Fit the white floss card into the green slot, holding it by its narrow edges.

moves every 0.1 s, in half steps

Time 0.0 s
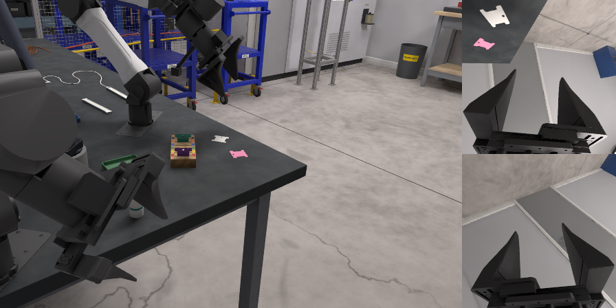C526 R476574336579560514529444578075 L500573491571569489542471586075

hold
L497504497495494504500
L495510494488486510495
L488518489477472519500
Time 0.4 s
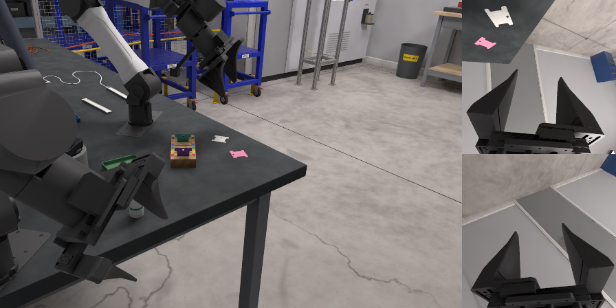C526 R476574336579560514529444578075 L500575490569572489538477589070

L483524480469460529497
L481526477463450534500
L482524476464446535500
L482524476464442535500
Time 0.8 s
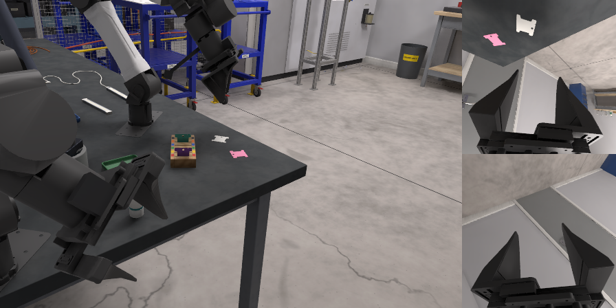C526 R476574336579560514529444578075 L496579486555583492509504600067

L485522476469440534495
L487520475471440534500
L489518475473438533500
L494518477477436532500
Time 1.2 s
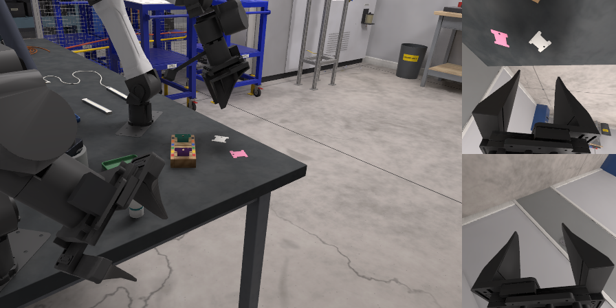C526 R476574336579560514529444578075 L494583482540591494472518594062

L496520480480434532495
L499520480483434533500
L500522482484434531500
L501524483489432530500
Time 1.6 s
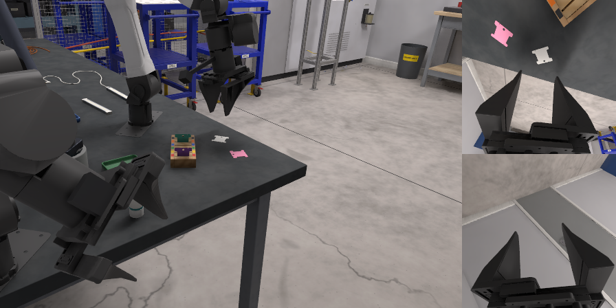C526 R476574336579560514529444578075 L494587478520598497428517567057

L504528486493432529495
L507530489496438527500
L506532492498446523500
L503530495499460517500
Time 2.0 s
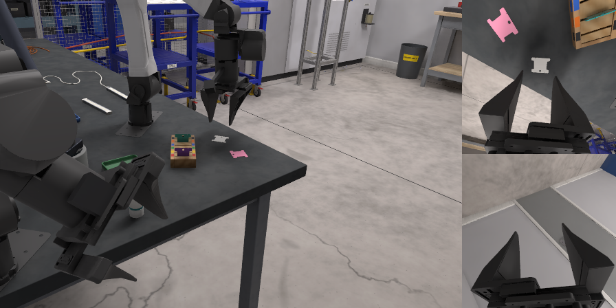C526 R476574336579560514529444578075 L495593476504600500406504534052

L502530496499474511500
L500522497501486507500
L500512500500494503497
L500504500
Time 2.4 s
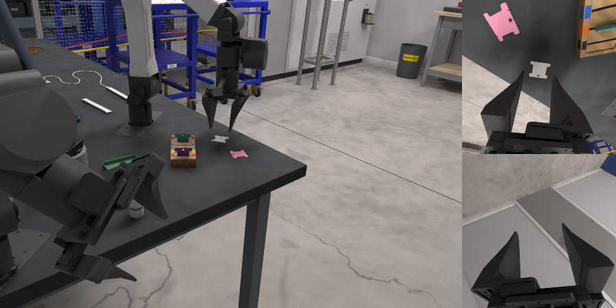C526 R476574336579560514529444578075 L495596476500600500403500525049

hold
L502500499500498500500
hold
hold
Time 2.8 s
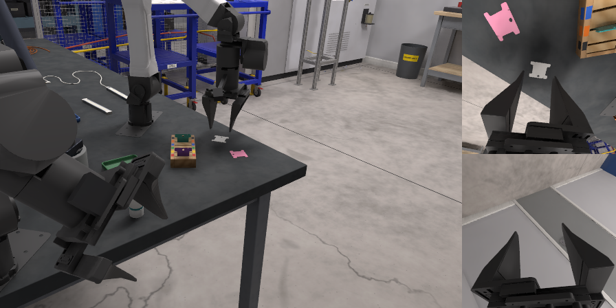C526 R476574336579560514529444578075 L495596476500600500403500525049

L499502498500500500497
L496508493496496501500
L493516488491492502500
L494522487
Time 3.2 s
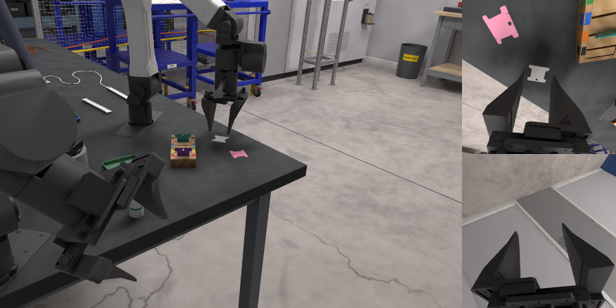C526 R476574336579560514529444578075 L494598475499600498403500523046

L496524493
L500522497
L502522499
L502520499
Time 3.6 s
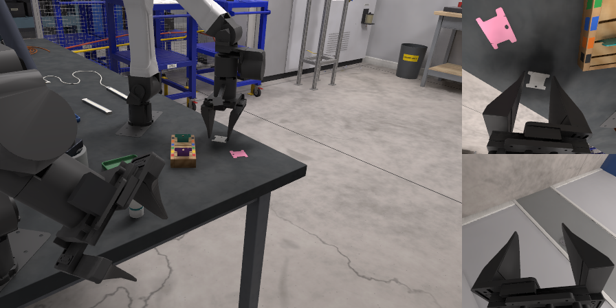C526 R476574336579560514529444578075 L494602474499600497402500522046

L498518501
L496516511507500502500
L493516519513500503494
L493518529518500503500
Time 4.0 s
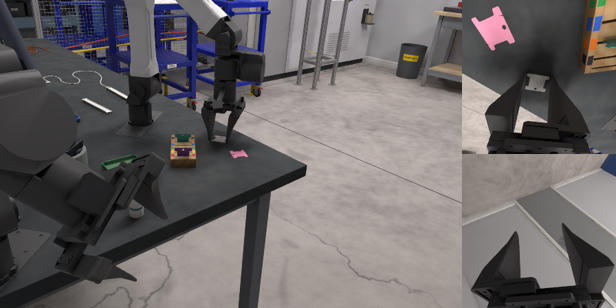C526 R476574336579560514529444578075 L493604474499600497402499522041

L491522536523500502500
L491522536523500502500
L491520536523500502494
L496518535
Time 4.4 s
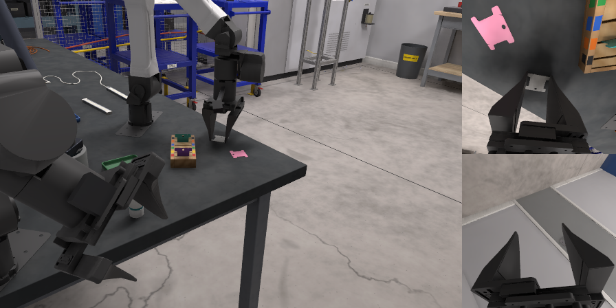C526 R476574336579560514529444578075 L493604475498600498402499522037

L496520535523500502494
L496518535
L496518535521500500494
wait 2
R509492508497490500500 L500508513508500501500
R523482518496480498500 L505498496499500498500
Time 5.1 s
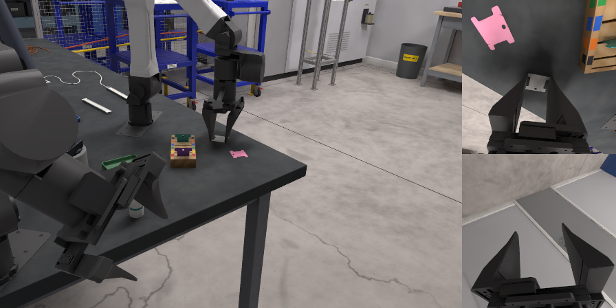C526 R476573337578560515528445579075 L493604475499600498402499522037

R533472527493468498500 L502490493496500498500
R541468536492462496497 L502482496496502498500
R547466547491454495500 L500468494495510497500
R551466554491450495500 L498460488491524495500
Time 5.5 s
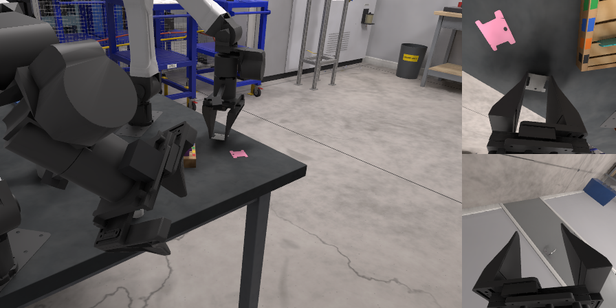C526 R484567343575560530507449585072 L493601473499600495403500524037

R553468560489446493500 L491458484484542493500
R552468566489446493500 L485462479478556490500
R549472574491446492500 L482468479476562487500
R547476581491446492497 L480472480476562484500
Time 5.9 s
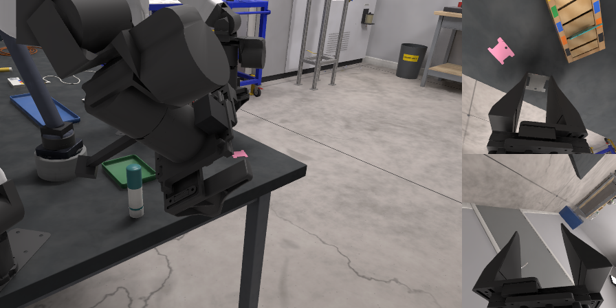C526 R495561355564559549475455586072 L491594470502598482416511553037

R544482586492448491500 L482476481476562481500
R542482590492448491500 L484478484476562478500
R538484596494448492500 L487482487478562474500
R533486598495450491500 L490484488478560471500
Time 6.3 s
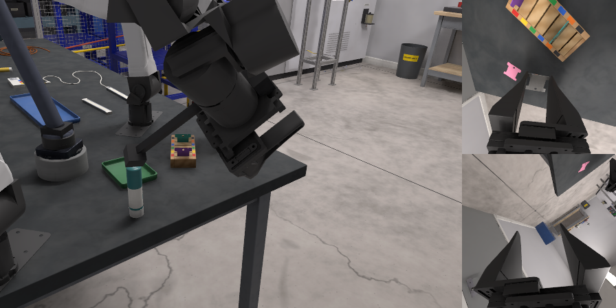C526 R504558371548558565445462574069 L488590467504594466446531578037

R527492600495452491500 L491486489478560471500
R520496601497452490497 L494486490479558468500
R514498603497454490500 L497488490479558465500
R506500604497454490500 L499488490479558463500
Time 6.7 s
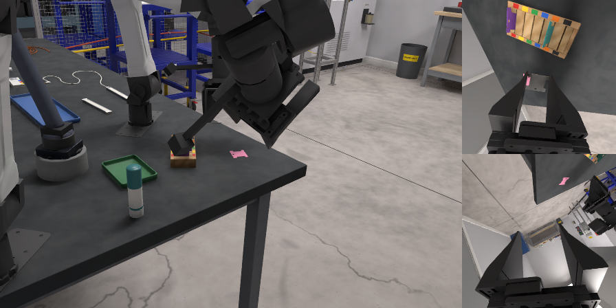C526 R508556391530557576422468554066 L486587465507587451487549586037

R499504605498456491500 L501490492481556461500
R494508604498458491500 L502490490481554459500
R489510606499460490500 L505490491482552457500
R485512604501460492497 L507490489481550456500
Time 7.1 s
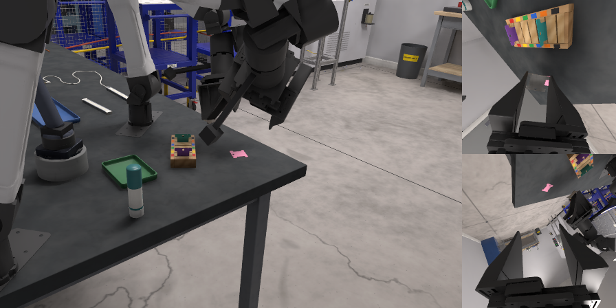C526 R509557410513557581408475532066 L487585463508578438530557576037

R480516603501460492500 L509490489481550453500
R475516601501462492500 L509490489481550453500
R469518599501464492500 L511488488483548452500
R465518595500466494500 L513488487483546449500
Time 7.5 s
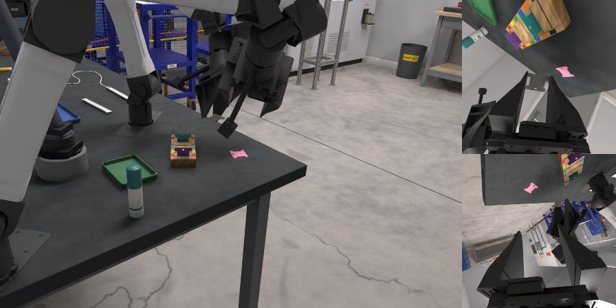C526 R505560428498556583403480510063 L488584462509569428564551557037

R461520585500470494500 L517486486482544447500
R464520572500474494497 L516484484483540449500
R466520560502478496500 L514484486484534453500
R473518549502482496500 L511488488488528461500
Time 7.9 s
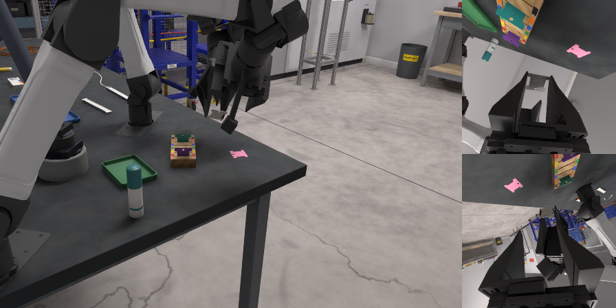C526 R498564445483556581402485490060 L491581459508556418592527527037

R478514536502488499500 L508490491491520471500
R485512526502492499500 L508492494495514481500
R492508515 L505496496497508490500
hold
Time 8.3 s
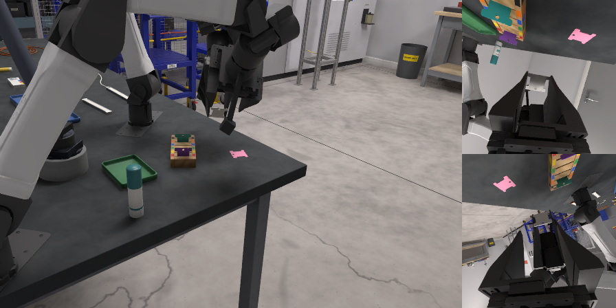C526 R495566450479555581402486484060 L492580458507552415598514517037

R500502503500498500500
hold
R500500500
R498498501503500500497
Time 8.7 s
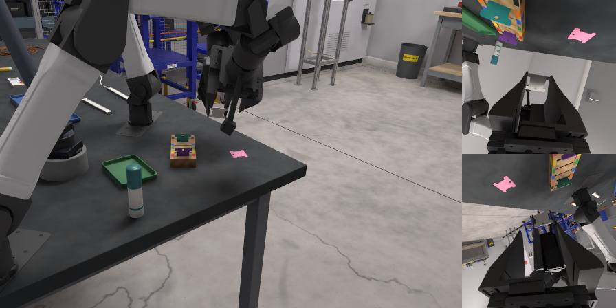C526 R495566450479556580402486484060 L492580458507552415598514516037

R490492513516500494500
R482486523528500490496
R484494524524500491500
R485510520512500495495
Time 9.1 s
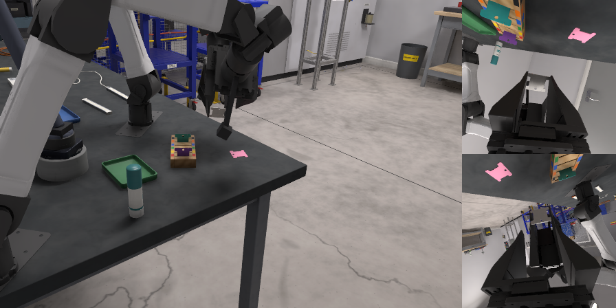C526 R493565453482546587402493483054 L492580458507552415598514516037

R490520519
R493520516503498500496
R497518515
R497518513500500500500
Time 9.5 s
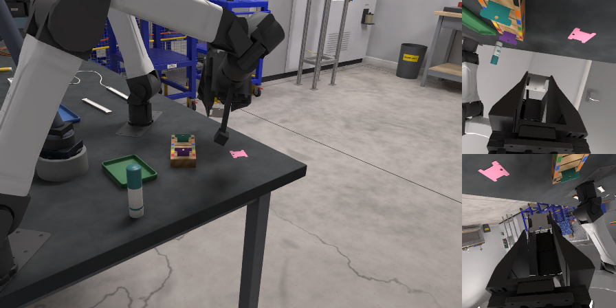C526 R492569457482544588402494482045 L492580458507552415598514516037

R496512508
hold
hold
R500502500500500500460
